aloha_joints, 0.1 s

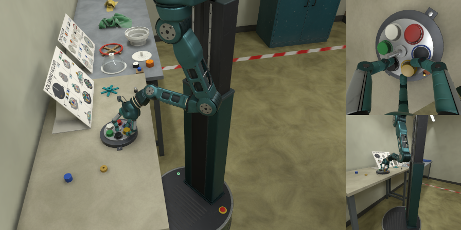R joints 67 -31 125 46 -48 126, 259 -183 49, 32 -18 -93, -81 46 -37, 41, tips 0 -32 152, 23 14 150, -23 13 150. Torso joints 779. Base. Camera 761 757 1018, -50 -57 -65, -73 68 -4
[1.162, -0.542, 2.184, 0.794, -0.837, 2.202, 0.28, 0.000, -0.032, 0.152, 0.023, 0.014, 0.150, -0.023, 0.013, 0.150, 0.779, 0.000, 0.000, 0.000]

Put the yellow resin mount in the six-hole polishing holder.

[1.161, -0.542, 2.190, 0.790, -0.840, 2.208, 0.30, 0.000, -0.032, 0.152, 0.026, 0.016, 0.151, -0.025, 0.014, 0.150, 0.779, 0.000, 0.000, 0.000]
